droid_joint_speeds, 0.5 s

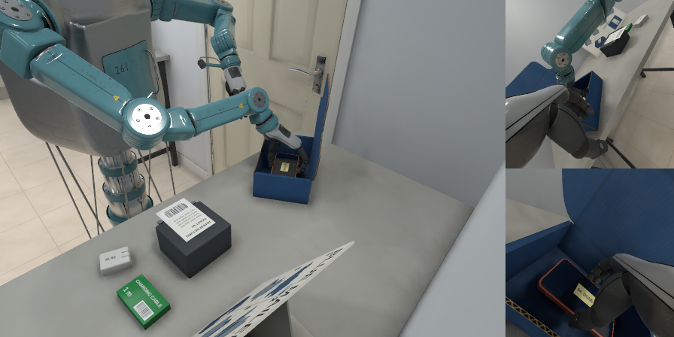R joints 58 1 -65 65 18 -70 55, 584 15 39, -1 0 -100, 100 7 -1, 67, tips 15 6 125, 21 87 126, 4 88 125. L joints 73 63 -90 134 44 -46 32, 393 148 126, 14 -3 -99, -63 77 -11, 52, tips 15 -14 124, 21 -80 126, 4 -81 125. Torso joints 362. Base. Camera 678 -734 555, -20 79 -58, 96 27 3

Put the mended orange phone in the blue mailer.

[-0.04, -0.03, -0.01, -0.10, -0.04, 0.10, 0.01, 0.25, -0.005, -0.076, 0.010, 0.000, 0.050, 0.004, 0.001, 0.033, 0.005, 0.00, 0.00, 0.00, 0.00, 0.00, 0.00, 0.00, 0.46, 0.000, 0.000, 0.000, 0.000, 0.000, 0.000, 0.000, 0.000, 0.000, 0.000, 0.000, 0.000, 0.000]
